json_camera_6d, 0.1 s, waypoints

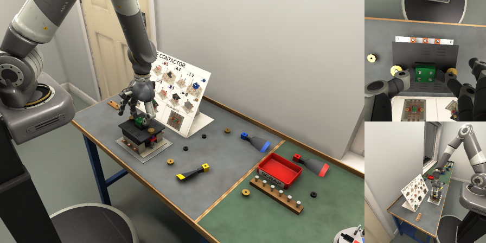R -169 -11 1185, -10 84 53, -71 -43 55, 34, tips 0 -30 175, 30 95 176, 0 27 177, -30 95 176. Base. Camera 831, -1 -80 -60
{"arm": {"position": [-0.169, -0.011, 1.185], "rotation": [-0.696, 0.325, -0.640, -0.711, -0.433, 0.554], "gripper": 0.034, "thumb": [0.000, -0.030, 0.175], "index": [0.030, 0.095, 0.176], "middle": [0.000, 0.027, 0.177], "ring": [-0.030, 0.095, 0.176]}, "base": [0.000, 0.000, 0.000]}

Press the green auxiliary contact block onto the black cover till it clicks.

{"arm": {"position": [-0.168, -0.012, 1.185], "rotation": [-0.706, 0.328, -0.627, -0.702, -0.439, 0.560], "gripper": 0.037, "thumb": [0.000, -0.033, 0.175], "index": [0.030, 0.096, 0.176], "middle": [0.000, 0.029, 0.178], "ring": [-0.030, 0.095, 0.176]}, "base": [-0.001, 0.000, 0.000]}
